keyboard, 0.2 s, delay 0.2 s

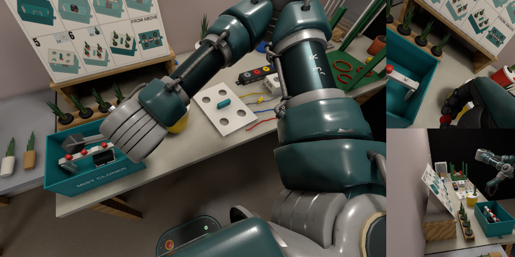R -125 403 226, 0 100 0, -26 0 97, 9, tips 15 34 125, 24 57 125, 7 59 126, -10 41 61, -22 40 55. Base. Head -22 57. Camera 556, 0 84 54, 100 0 0

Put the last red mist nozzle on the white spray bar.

> a37 r10 w15 q7 x9 thumb 1 0 1 ring 0 0 -1
